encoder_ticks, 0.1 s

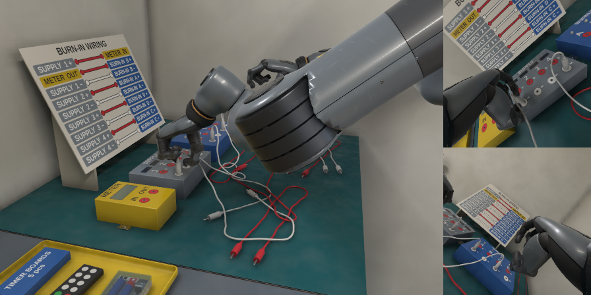R joints -37 52 4 120 -40 0 85, 476 -348 181, 64 10 -76, 74 18 64, 7, tips 17 30 108, 25 63 109, 6 43 74, -13 40 67. L joints 48 36 -73 101 18 -69 78, 576 0 76, 3 -2 -100, -99 10 -3, 6, tips 17 -30 108, 25 -61 109, 6 -44 73, -13 -41 65. Torso joints 701. Base. Camera 251 762 424, 26 -90 -35, -96 -28 0
1628,2639,2091,3417,1589,2051,3018,7,17,30,108,25,63,109,6,43,74,-13,40,67,2595,2456,1219,3201,2252,1267,2939,6,17,-30,108,25,-61,109,6,-44,73,-13,-41,65,701,0,0,2048

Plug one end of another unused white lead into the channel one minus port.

1712,2663,1946,3419,1561,1891,3006,7,17,29,108,26,64,109,6,43,75,-13,40,67,2598,2497,1241,3239,2266,1269,2925,10,17,-29,108,26,-66,110,6,-44,75,-13,-41,66,702,0,0,2047
